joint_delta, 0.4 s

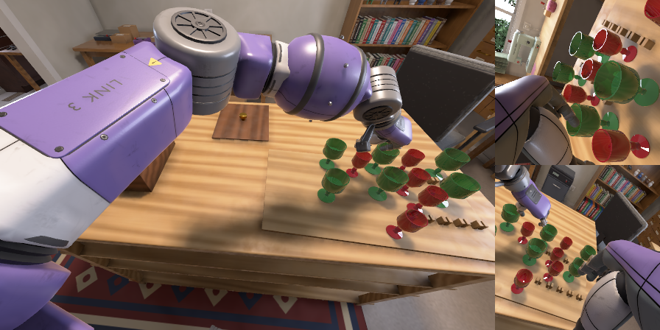R joints 90 112 -33 137 -81 71 -145, 345 -340 291, 0 0 -100, 100 0 0, 96, tips 15 -12 123, 21 106 124, 4 106 125, -13 107 122. L joints 126 1 -108 70 77 -34 -8, 624 -164 130, 49 9 -87, -18 98 0, 32, tips 15 -15 125, 15 -79 126, 6 -44 74, -10 -40 66. Torso joints 398. Base. Head 20 48. Camera 171 27 456, 63 23 -74, 34 -94 0

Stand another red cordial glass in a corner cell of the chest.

R499500499501499499500500t500500500 L475490470488469532528499t500500500i500500500m500500500r500500499 B500500500
